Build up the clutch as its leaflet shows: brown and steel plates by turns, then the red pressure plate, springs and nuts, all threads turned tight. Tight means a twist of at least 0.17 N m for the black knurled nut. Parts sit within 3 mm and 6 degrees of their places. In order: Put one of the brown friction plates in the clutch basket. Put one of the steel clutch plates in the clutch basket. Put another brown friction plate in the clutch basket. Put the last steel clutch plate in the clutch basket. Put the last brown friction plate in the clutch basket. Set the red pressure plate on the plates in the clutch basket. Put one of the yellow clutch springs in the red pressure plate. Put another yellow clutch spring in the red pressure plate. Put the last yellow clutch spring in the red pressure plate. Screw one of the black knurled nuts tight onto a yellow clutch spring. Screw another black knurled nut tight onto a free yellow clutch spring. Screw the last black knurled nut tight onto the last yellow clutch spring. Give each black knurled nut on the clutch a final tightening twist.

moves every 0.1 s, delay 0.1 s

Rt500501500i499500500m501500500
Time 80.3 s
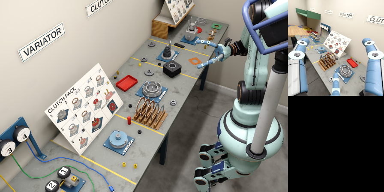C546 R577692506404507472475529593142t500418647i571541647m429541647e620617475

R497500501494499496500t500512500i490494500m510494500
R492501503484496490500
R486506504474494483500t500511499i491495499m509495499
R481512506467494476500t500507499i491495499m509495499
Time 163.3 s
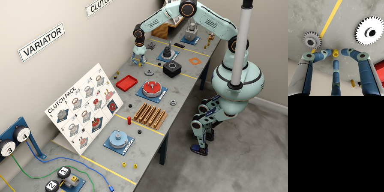C546 R492773600500600500459500409030t500478647i521512646m480512646e564662587

R500503500t500505500i496498500m504498500
Rt500505500i496497500m504498500
Rt500505500i496497500m504498500
Rt500505500i496497500m504497500
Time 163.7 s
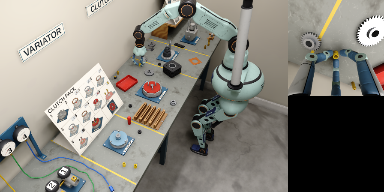C546 R492775600500600500459500409020t500484647i516510647m484509647e563663587

Rt500505500i496498500m504497500
Ri496498500m504497500
R500499500t500503498i496498498m504498498
R500493500t500506496i492495495m509495495
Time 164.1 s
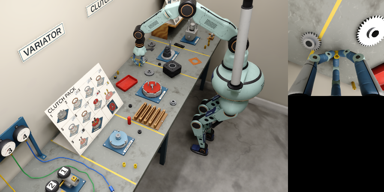C546 R492775600500600500459500409013t500488648i513508647m487508647e563663587

R500484498501500501500t500510494i487492492m513493492
R501473490501503505500i488493493
R503465481500507510500
R506464471498510517500
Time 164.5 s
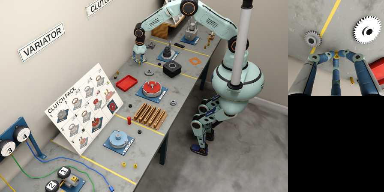C546 R492768598497600500457499410010t500489646i513507646m488507646e566658585

R508466462496511523500
R510469455494513524500
R510472451493513520500
R510479448491513510500
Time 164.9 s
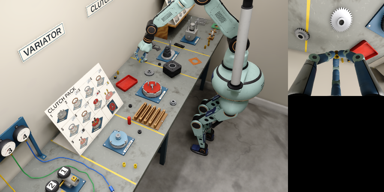C546 R494755586471596499447483417010t500489646i513507646m488507646e582638579

R511486446489513499500
R510494446490512486500
R510500446493512477500
R511506448499511475500
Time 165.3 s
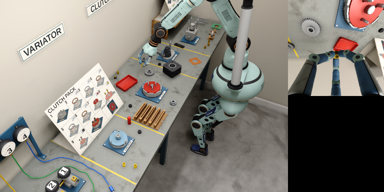C546 R499747560465594493431470434010t500489646i513507646m488507646e588632571

R511508452505509476500
R510509459505507483500
R509510466503506490500
R506510481501503495500
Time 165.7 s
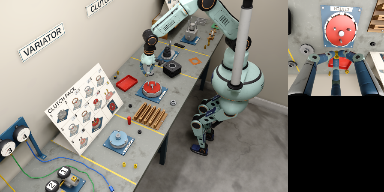C546 R504749541494600498418494444010t500489646i513507646m488507646e579641560

R502510494500501498500
R500507500
hold
hold
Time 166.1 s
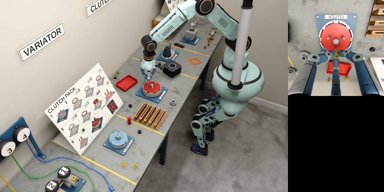C546 R506754534501600500415501447010t500489646i513507646m488507646e576644557

hold
hold
R501502501499500501500
R501504502498500501500
R501506502499500501500
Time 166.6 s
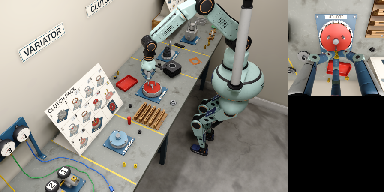C546 R506754534500600500415500447010t500489646i513507646m488507646e576644557

R500507501
R500509500
R500511500
R500512500
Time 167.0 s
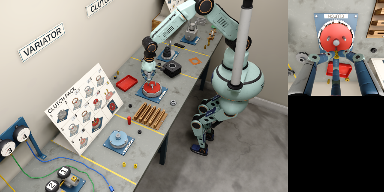C546 R507757535499600499415498447010t500489646i513507646m488507646e576644557

R500512500
R500511500
R500509500
R500506500
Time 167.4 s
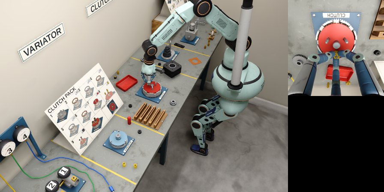C546 R507762535499600499415499447010t500489646i513507646m488507646e574647557

R500504500t500508496i488493493m513494493
hold
hold
R500500500t500506497i491495495m509496495
R500498500t500502499i497498498m503498498
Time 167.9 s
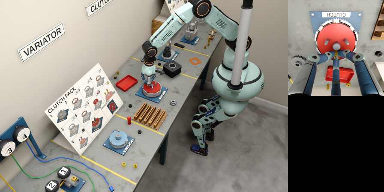C546 R507764535499600499415498447010t500488646i513507646m488507646e573647557

R500491500t500499500i501501500m499500500
R501482499500499500500t500497500i503502500m497501500
R504469495498494503500t500495500i504502500m496502500
R509460487497488506500t500484500i512507500m488507500
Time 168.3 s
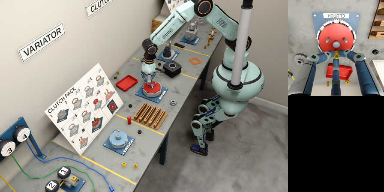C546 R507759534499600498416498446015t500486646i515508646m486508646e575645557

R517462473497481510500t500487500i509505500m490506500
R524472459497475513500i506504500m493504500
R529483451498473514500t500498500
R530492451498474514500
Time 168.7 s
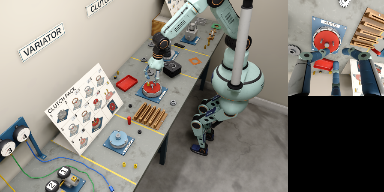C546 R514744521484598491438483424039t500473646i524513646m476514646e588633557

R526498457499479512500
R520501466499485509500
R513503476499490506500
R507504486500494503500
